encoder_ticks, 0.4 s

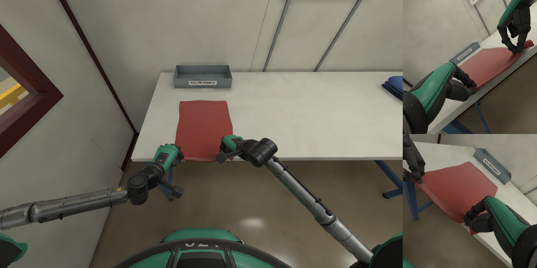R joints 6 32 -30 124 15 -67 30, 420 -94 838, 4 12 -99, 97 25 7, 0, tips 14 43 124, 23 52 126, 5 57 124, -10 43 56, -22 42 51. L joints 34 59 -80 126 -33 -48 96, 413 86 837, 45 -23 -86, -84 23 -50, 0, tips 15 -36 125, 24 -46 124, 6 -49 126, -10 -43 56, -22 -42 51. Torso joints 290. Base. Head 0 46. Camera 114 0 1340, 64 0 -77, 0 -100 0
2118,2411,1710,3459,2217,1283,2395,0,14,43,124,23,52,126,5,57,124,-10,43,56,-22,42,51,2431,2718,1143,3478,1671,1501,3138,0,15,-36,125,24,-46,124,6,-49,126,-10,-43,56,-22,-42,51,290,0,0,2048,2047,2569

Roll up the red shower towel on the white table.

2149,2402,1713,3441,2251,1256,2385,0,22,85,97,18,29,114,5,38,114,-10,43,56,-22,42,51,2528,2719,1122,3488,1889,1496,3037,0,22,-81,98,16,-27,114,3,-26,111,-10,-42,56,-21,-42,51,289,0,0,2048,2048,2569
